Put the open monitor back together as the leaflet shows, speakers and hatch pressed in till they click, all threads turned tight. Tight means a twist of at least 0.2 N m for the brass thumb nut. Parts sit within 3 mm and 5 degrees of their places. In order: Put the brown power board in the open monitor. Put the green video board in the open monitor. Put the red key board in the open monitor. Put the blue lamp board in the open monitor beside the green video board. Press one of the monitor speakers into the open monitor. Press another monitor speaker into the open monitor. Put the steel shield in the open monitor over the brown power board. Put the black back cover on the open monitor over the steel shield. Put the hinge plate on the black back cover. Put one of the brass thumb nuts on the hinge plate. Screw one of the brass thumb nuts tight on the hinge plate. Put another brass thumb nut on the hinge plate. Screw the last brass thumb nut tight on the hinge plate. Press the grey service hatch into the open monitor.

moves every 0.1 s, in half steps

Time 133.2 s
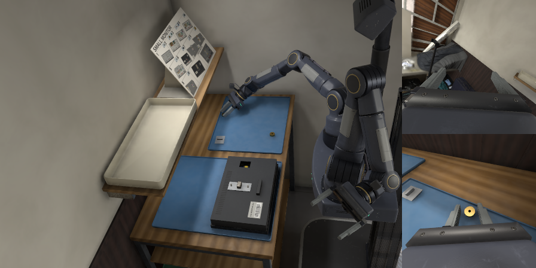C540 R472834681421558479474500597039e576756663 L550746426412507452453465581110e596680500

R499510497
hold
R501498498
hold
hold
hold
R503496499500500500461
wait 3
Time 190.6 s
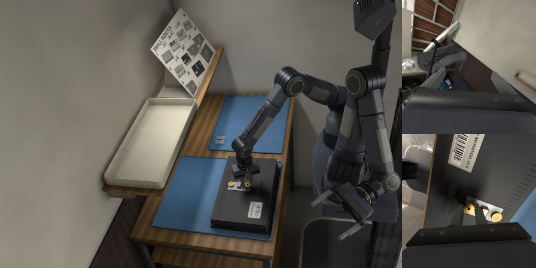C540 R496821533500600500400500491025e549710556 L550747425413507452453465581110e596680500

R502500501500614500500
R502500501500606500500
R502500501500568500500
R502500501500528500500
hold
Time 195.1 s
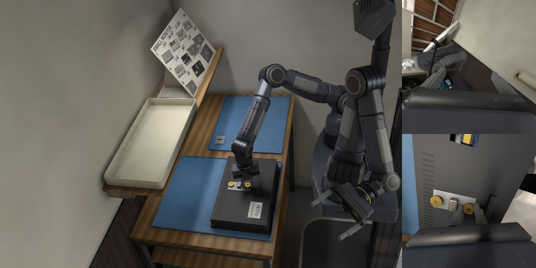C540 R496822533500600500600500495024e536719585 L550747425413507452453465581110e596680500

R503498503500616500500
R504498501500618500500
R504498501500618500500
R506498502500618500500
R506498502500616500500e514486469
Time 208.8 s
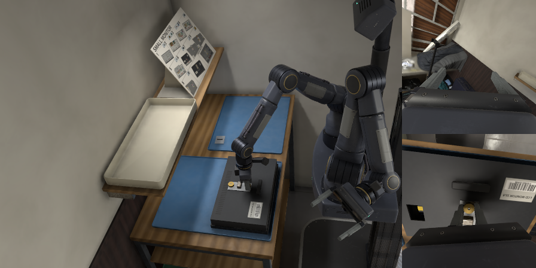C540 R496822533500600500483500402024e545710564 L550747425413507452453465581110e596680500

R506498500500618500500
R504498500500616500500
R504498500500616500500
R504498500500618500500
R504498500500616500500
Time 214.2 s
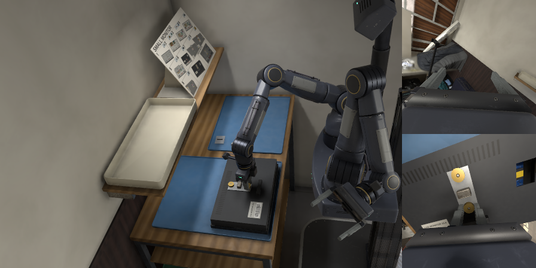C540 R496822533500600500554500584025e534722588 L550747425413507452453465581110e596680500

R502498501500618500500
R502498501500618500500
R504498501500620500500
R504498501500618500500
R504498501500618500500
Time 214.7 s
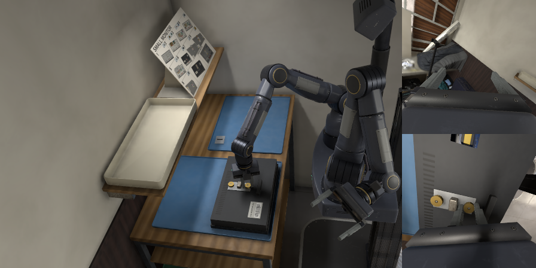C540 R496822533500600500600500495025e537716581 L550747425413507452453465581110e596680500

R504498501500618500500
R504498501500616500500
R504498501500618500500
R504498501500618500500
R504498501500618500500
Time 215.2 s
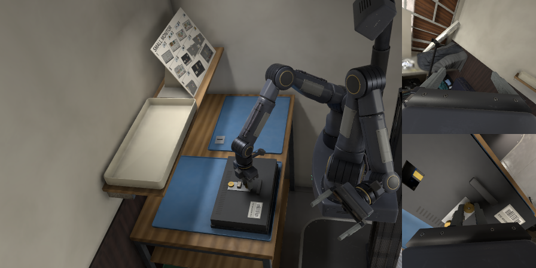C540 R496822533500600500546500411025e542712572 L550747425413507452453465581110e596680500

R504498501500618500500
R504498501500616500500
R504498501500616500500
R504498501500616500500
R504498501500618500500
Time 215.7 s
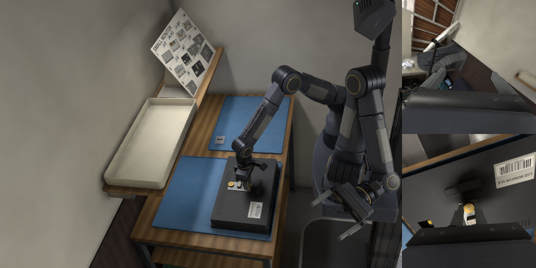C540 R496822533500600500447500415024e546710561 L550747425413507452453465581110e596680500

R504498500500618500500
R504498500500618500500
R504498500500616500500e515502465
R504498500500616500500
R504498500500618500500
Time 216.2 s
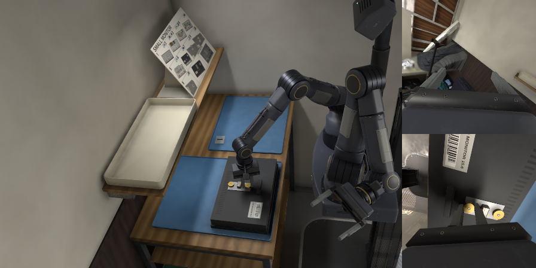C540 R496822533500600500400500492024e551710551 L550747425413507452453465581110e596679500

R504498500500618500500
R503498499500616500500
R502498501500614500500
R502498501500618500500
R502498501500608500500e521518456
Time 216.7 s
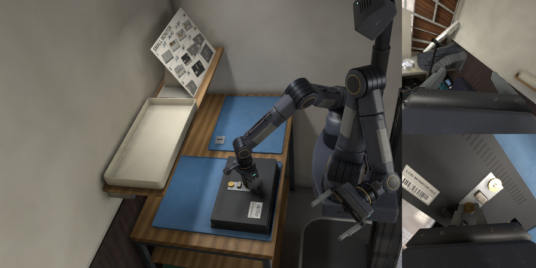C540 R496822533500600500452500588024e556713541 L550747425413507452453465581110e596679499

R502498501500572500500
R502498501500528500500
hold
hold
R502498501500498500510e505504491
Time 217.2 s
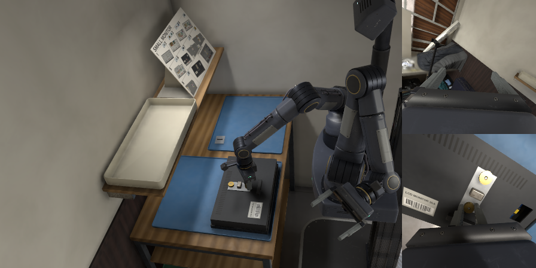C540 R496822533500600500472500596024e558715537 L550747425412507452453465581110e596679499

R502498501500490500507e507506488
R502498501500452500500e503500499
R502498501500412500500
R501498503500388500500
R501498503500382500500
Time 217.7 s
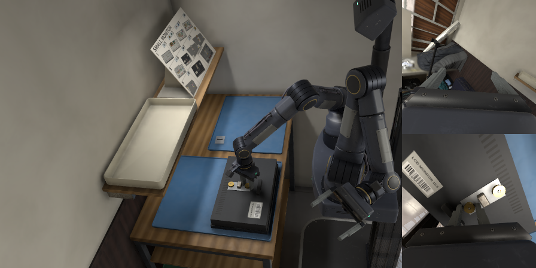C540 R496822533500600500421500561031e557714539 L550747425412507452453465581110e596680500

R503498503500384500500
R504498501500382500500
R502498501498382499500
R502500501498382499500
R501500503500384500500
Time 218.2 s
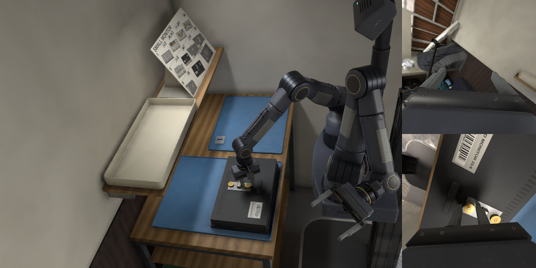C540 R496822533500600500407500462031e552710550 L550747425412507452453465581110e596680500

R503498503500384500500
R502498501500384500500
R502498501500384500500
R502498501500384500500
R502498501500386500500
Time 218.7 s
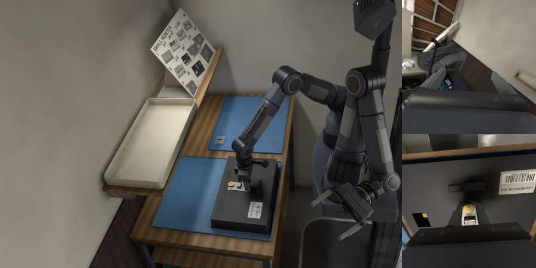C540 R496821533500600500486500401031e547710560 L550747425412507452453465581110e596680500

R502500501500384500500
R502500501500384500500
R503498503500384500500
R503498503500382500500
R502498501500384500500
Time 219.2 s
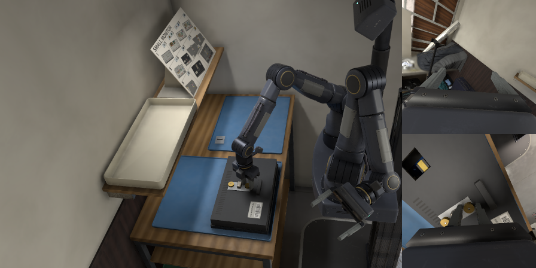C540 R496821533500600500578500438031e542712571 L550747425412507452453465581110e596680500

R502500501500382500500
R502500501500384500500
R504500501500382500500
R502498501500382500500
R502498501500382500500
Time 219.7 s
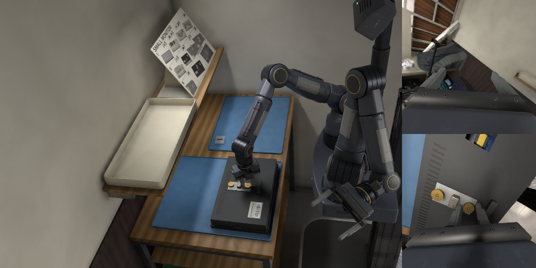C540 R496822533500600500593500536031e538716580 L550747425412507452453465581110e596680500

R502498501500384500500
R504498501500384500500
R504500501500382500500
R502500501500388500482
R502498501500430500500
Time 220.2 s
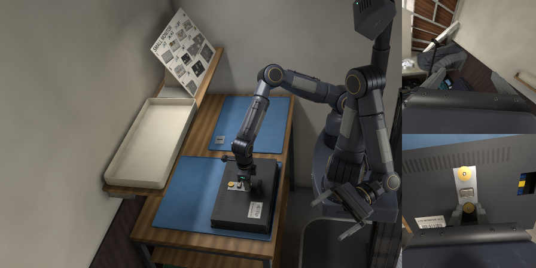C540 R496822533500600500521500598031e534722588 L550747425412507452453465581110e596680500

R502498501500482500500
R503498499500542500500
R502498501500588500500
R502498501500610500500
R502498501500614500500
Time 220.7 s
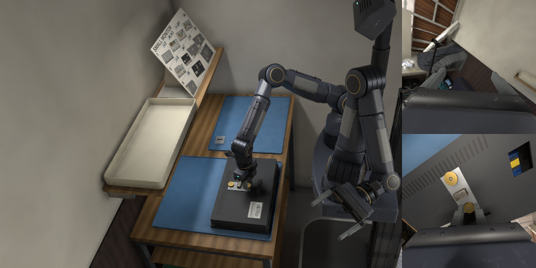C540 R496822533500600500569500572024e535719585 L550747425412507452453465581110e596680500

R504498501502616501500
R504498501502610501500
R504498501500570500500
R504498501500532500500
hold
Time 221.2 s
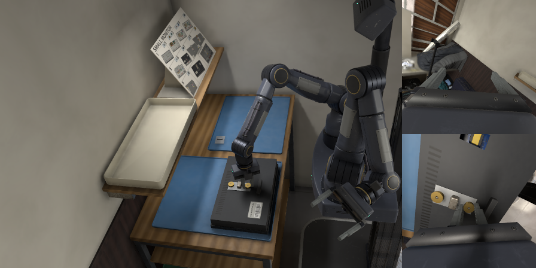C540 R496822533500600500598500518025e538716579 L550747425413507452453465581110e596680500

hold
R503498503500514500500
R503498503500526500500
R504498501500522500500
hold
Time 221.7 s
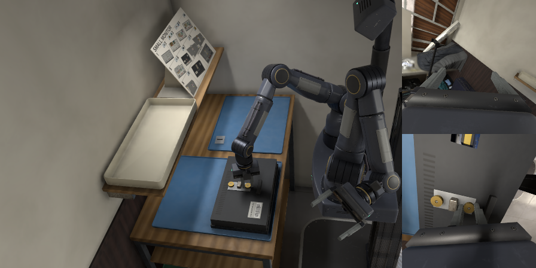C540 R496822533500600500600500505024e539715578 L550747425412507452453465581110e596680500

hold
hold
R504498501500514500500
R504498501500526500500
R504498501500524500500
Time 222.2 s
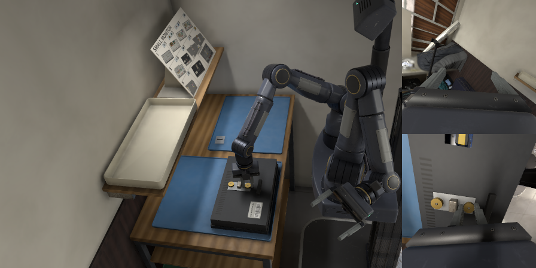C540 R496822533500600500600500496024e539714577 L550747425412507452453465581110e596680500

hold
hold
R504498501500504500510
R504498501500504500508
hold
hold
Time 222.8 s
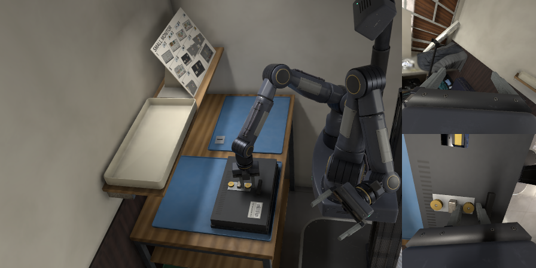C540 R496822533500600500600500493034e539714577 L550747425412507452453465581110e596680500

R502498501500496500500
R502500501500464500500
R502500501500428500500
R501498503500410500500
R501498503500406500500
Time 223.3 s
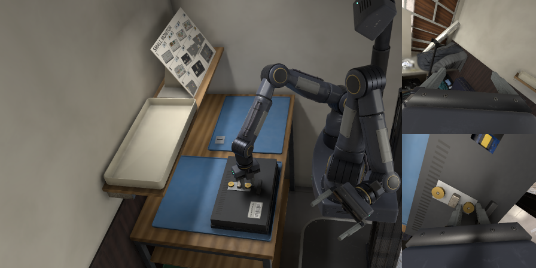C540 R496822533500600500591500541032e538716580 L550747425412507452453465581110e596680500

R502498501500406500500
R502500501500412500500
R502498501500442500500
hold
hold
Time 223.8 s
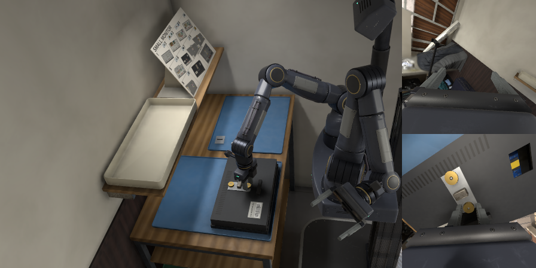C540 R496822533500600500560500580032e535719585 L550747425412507452453465581110e596680500

hold
hold
R502500501
hold
hold
R502500501
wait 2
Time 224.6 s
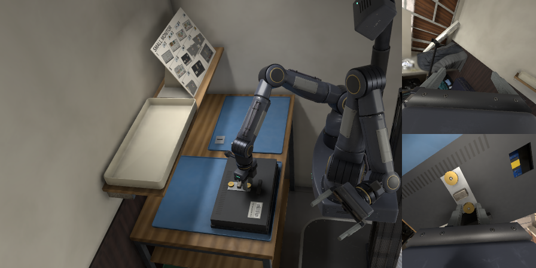C540 R496822533500600500560500580032e535720585 L550747425412507452453465581110e596680500

R502482501500500500516
R499466508501502503500
R489462534505512508500
R477474566513522516500
R466482592520532520500
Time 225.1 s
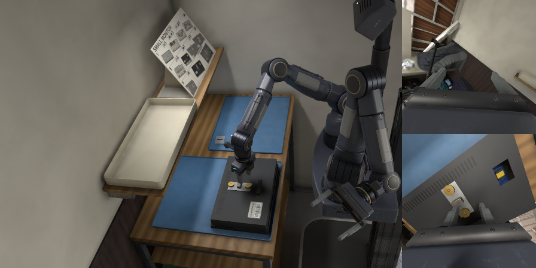C540 R492816542493600507568500573048e539714587 L550747425412507452453465581110e596680500

R461490605524536522500
R459494610526540521500
R460498613527540519500
R460498613529540519500
R463500610530538518500
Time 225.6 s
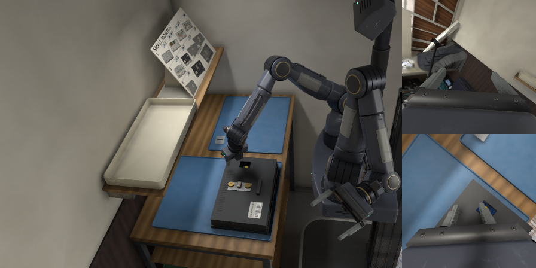C540 R481815570483592534589500545048e542710585 L550747425412507452453465581110e596680500

R462502612533538515500
R466504609533538510500
R467504610533538508500
R469504612533538508500
R469506610535538504500
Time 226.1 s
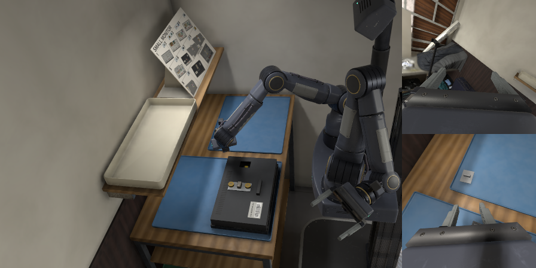C540 R472816599493577563599500512048e535720580 L550747425412507452453465581110e596680500

R470510608533538502500
R472512598532536501500
R476514587528530500500
R484514565522524500500
R490512543513516499500
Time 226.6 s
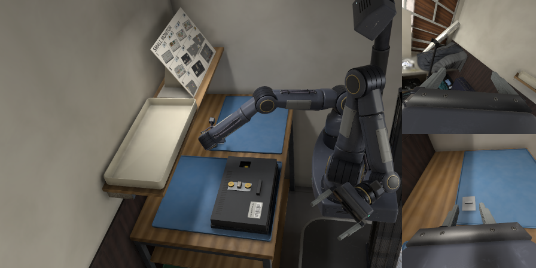C540 R465820621513560579599500484048e526744580 L550746425412507452453465581110e596680500

R495510524509508499500
R499510515
R500506504502500501500
hold
hold
R505508510
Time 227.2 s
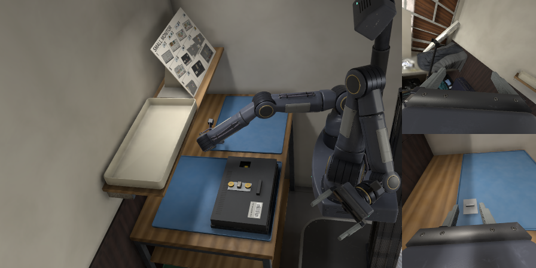C540 R465822623515557580598500481048e525751581 L550746425412507452453465581110e596680500

R507520522
R508532535
R509536540
R509536533
R508534524
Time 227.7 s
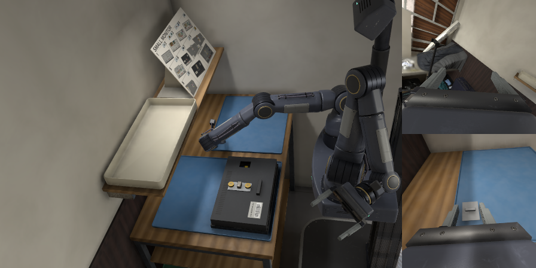C540 R466829631516557580598500481048e524755585 L550746425412507452453465581110e596680500

R505526515
R505520510
R502510505
hold
hold
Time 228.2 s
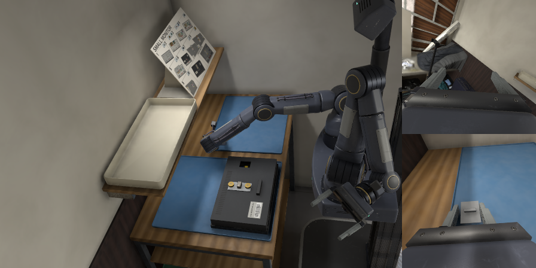C540 R467834633515557580598500481048e524758586 L550746425412507452453465581110e596680500

hold
R503498499500500500460
R503498499500500500460
R503498499500500500460
hold
R502500501500500500463
hold
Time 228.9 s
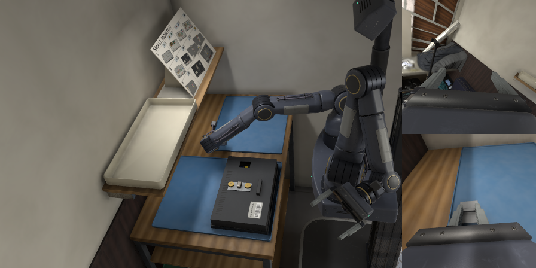C540 R467834633515557580598500481029e524758586 L550746425412507452453465581110e596680500

R502496501
R502488501
R502478501
R502468501
R502466501
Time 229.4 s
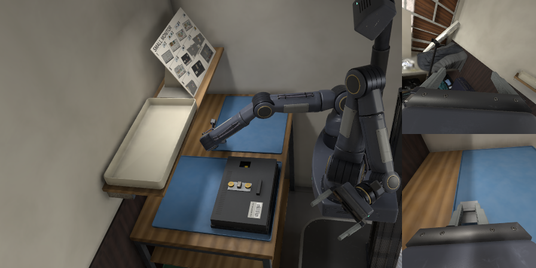C540 R467829633515557580598500482029e524755586 L550746425412507452453465581110e596680500

R502472501
R502482501
hold
hold
hold
R505494493500496500500
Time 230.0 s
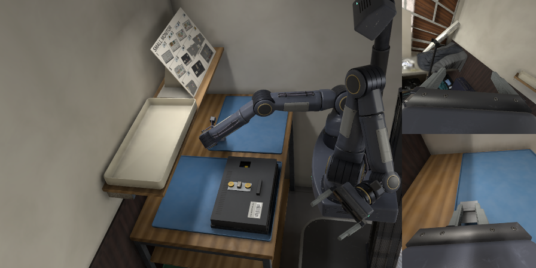C540 R467827633516557580598499481029e524752586 L550746425412507452453465581110e596680500

R511492483500488500500
R518486468499478502500
R525484456500468500500
R533478440500458500500e530404464
R540476427500448500500e540400457
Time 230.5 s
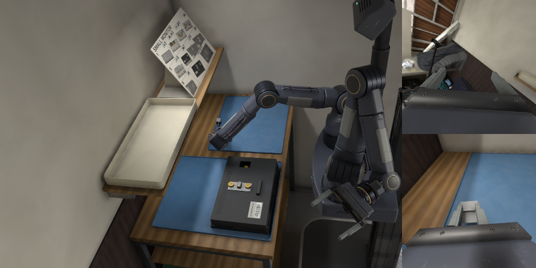C540 R471823624497557582600500504029e529735580 L550747425413507452453465581110e596680500

R544474416500442500500
R548474413500440500500
R549476414501442498500
R550478412499442497500
R551480410498440499500
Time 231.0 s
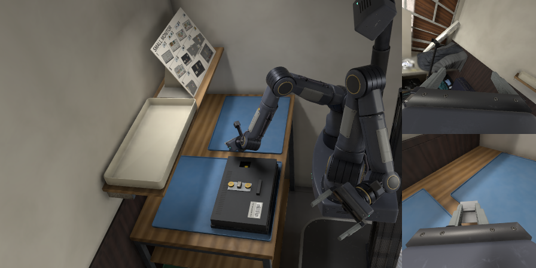C540 R481818604459557571587500550029e543713565 L550747425413507452453465581110e596680500

R551482410500440500500e551452466
R552484406500440500500e544460478
R552488408500440500500
R547494415500444500500
R542500422500450500500
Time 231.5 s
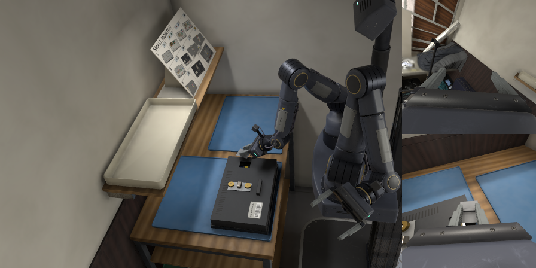C540 R495814578427558537546500589029e553703560 L550747425412507452453465581110e596680500

R534508438500460500500
R522514457500472500500
R513518477500484500500
R506516489
R503508499500498500500
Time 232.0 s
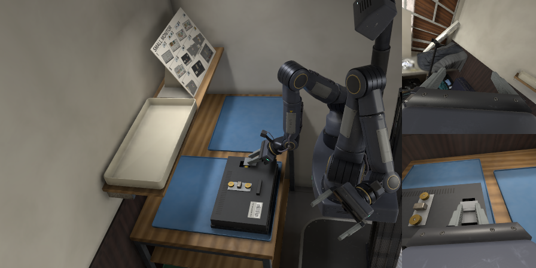C540 R501817568421558520525500597029e552705559 L550747425412507452453465581110e596680500

hold
hold
hold
hold
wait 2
R492500504
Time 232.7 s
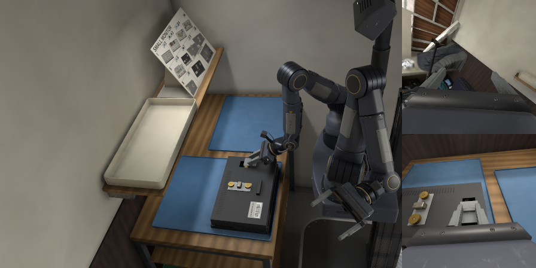C540 R501817568421558520524500597029e551706559 L550747425412507452453465581110e596680500

R483500504
R476502508
R474504507
R479508505
R488508504500498500500
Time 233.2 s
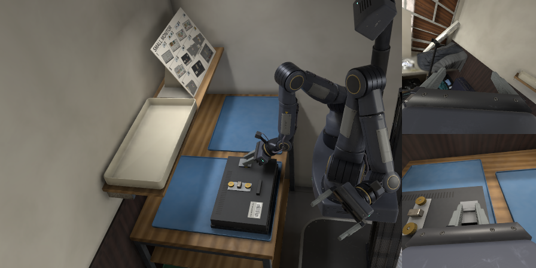C540 R495819569421558520524500597029e549707561 L550747425412507452453465581110e596680500

R497508503
R501508503
R502508501
R502508501
hold
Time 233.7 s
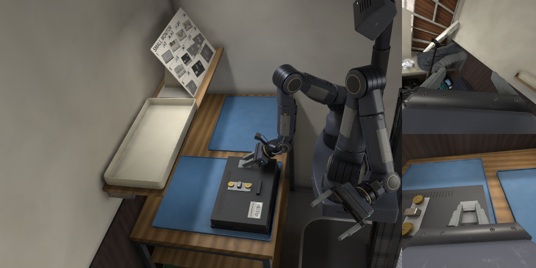C540 R494821569421557520524500597029e547709561 L550747425412507452453465581110e596680500

hold
R502508501
R502516501
R502522501
R502526501499500497500
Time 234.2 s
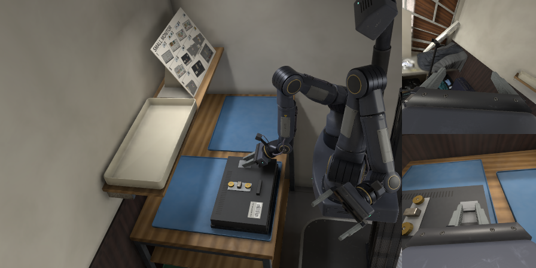C540 R494821569419555520524500597029e546711560 L550746425412507452453465581110e596679499

R502526501
R502524501
R502510501
R502498501
R502494501
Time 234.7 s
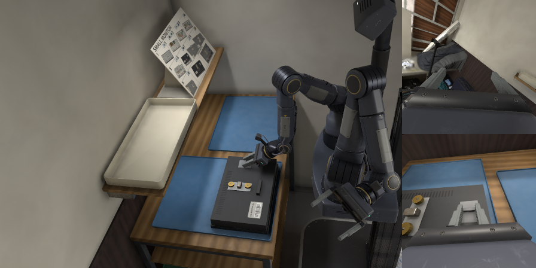C540 R494822569420557520524500597029e546710561 L550747425412507452453465581110e596680500

hold
hold
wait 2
R502496501e503498493
R502498501500500500515
hold
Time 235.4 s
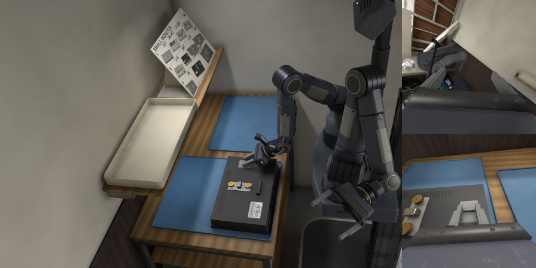C540 R494822569421558520524500597029e547710560 L550746425412507452453465581110e596679500

hold
hold
hold
hold
R504498501
R504484501
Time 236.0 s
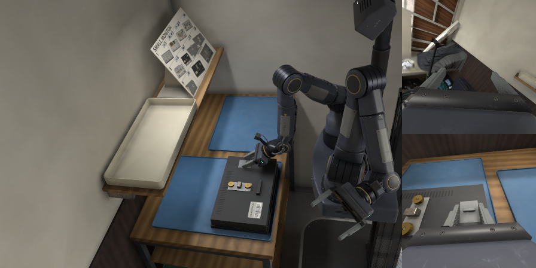C540 R494821569421558520524500597044e547709560 L550747425412507452453465581110e596679499

R506468502499500502528
R520450503
R540442507500500500500
R560438510
R572442512
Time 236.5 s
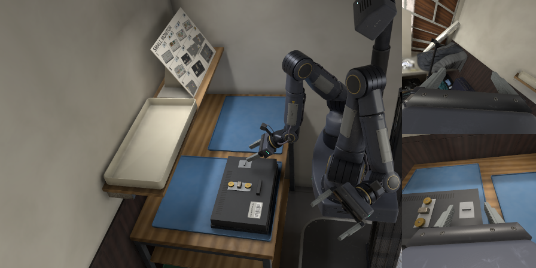C540 R503808571421558519524500597072e557698564 L550747425412507452453465581110e596679499

R572452512
R564466511e550466508
R548480509
R534490506
R518496504
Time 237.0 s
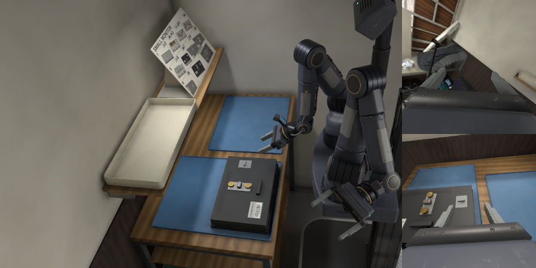C540 R516801573421558519524500597072e568690567 L550746425412507452453465581110e596680500

hold
hold
hold
hold
hold
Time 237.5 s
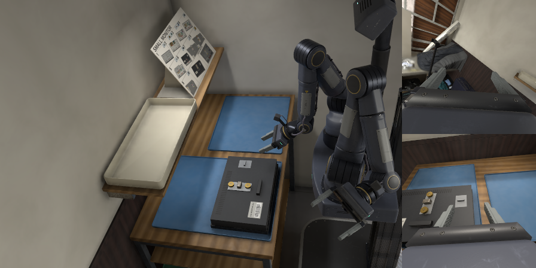C540 R516801573421558519524500597072e569690567 L550746425412507452453465581110e596679500

R500500500
hold
